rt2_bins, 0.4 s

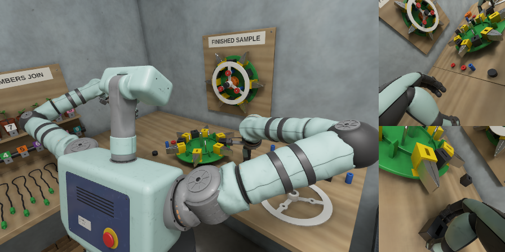R 476 -228 879, -20 -6 -98, 94 28 -20, 32, tips 13 15 105, 20 60 106, 5 60 105. L 468 367 1019, -1 -1 -100, -82 57 0, 49, tips 13 -9 104, 20 -70 105, 5 -70 105. Base. Camera -178 -394 1363, 77 49 -41, 49 -87 -11

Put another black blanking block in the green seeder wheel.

0 128 128 128 128 128 128 211 129 145 122 127 119 125 127 120 125 128 128 128 128 128 128 102 128 128 128 128 128 128 128 128 128 128 128 128
